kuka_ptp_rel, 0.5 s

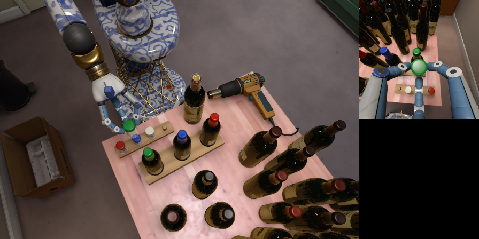R joints 97 38 85 115 141 -19 -63, 569 -187 289, 75 8 -65, -24 -89 -39, 34, tips 0 -27 146, 22 13 146, -19 11 145. Torso joints 476. Base. Camera 864 -159 921, -36 16 -92, 43 90 -1

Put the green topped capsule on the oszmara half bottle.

PTP_REL {A1 -13.90, A2 0.06, A3 -8.09, A4 -9.49, A5 -1.76, A6 -2.24, A7 4.37}
GRIP(19.2)
